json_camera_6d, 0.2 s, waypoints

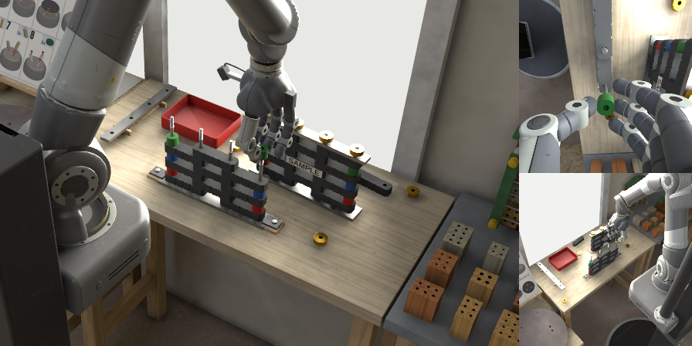R 5 -52 1547, -4 76 65, 58 -51 63, 20, tips 0 -22 176, 30 18 177, 0 21 179, -30 16 177. Base. Camera 1975, 6 -77 -63
{"arm": {"position": [0.005, -0.052, 1.547], "rotation": [-0.815, -0.402, 0.417, 0.577, -0.513, 0.635], "gripper": 0.020, "thumb": [0.000, -0.022, 0.176], "index": [0.030, 0.018, 0.177], "middle": [0.000, 0.021, 0.179], "ring": [-0.030, 0.016, 0.177]}, "base": [0.000, 0.000, 0.000]}

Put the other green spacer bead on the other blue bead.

{"arm": {"position": [0.004, -0.047, 1.549], "rotation": [-0.816, -0.402, 0.417, 0.577, -0.513, 0.635], "gripper": 0.004, "thumb": [0.000, -0.016, 0.174], "index": [0.030, 0.017, 0.177], "middle": [0.000, 0.013, 0.176], "ring": [-0.030, 0.015, 0.177]}, "base": [0.000, 0.000, 0.000]}
